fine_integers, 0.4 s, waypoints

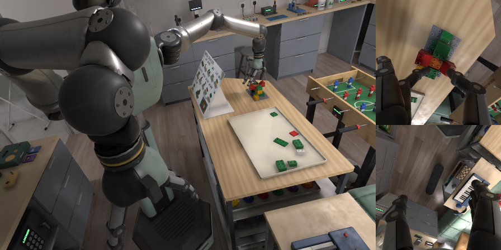R 632 -262 1284, 0 0 -100, 0 100 0, 126, tips 0 -75 145, 23 74 147, 0 74 147, -23 74 147. L 130 830 907, -1 0 -100, 23 97 -1, 32, tips 0 26 145, 23 -97 134, 0 -24 147, -23 -102 130. Base. Camera 870 -324 1631, -65 47 -60, 68 71 -17
63151,-26244,128413,-9,31397,-20,12610,0,-7531,14509,2303,7363,14674,0,7363,14674,-2303,7363,14674,12977,83014,90667,-3595,-31156,84,3244,0,2573,14481,2303,-9661,13433,0,-2441,14677,-2303,-10151,13023,0,0,0

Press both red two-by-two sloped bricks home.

63144,-26222,128483,1,31391,4,12610,0,-7528,14510,2303,7360,14675,0,7360,14675,-2303,7360,14675,12636,82435,89999,-8992,-30048,-32,3220,0,2563,14489,2303,-9961,13233,0,-2439,14705,-2303,-10213,13019,2,-1,1
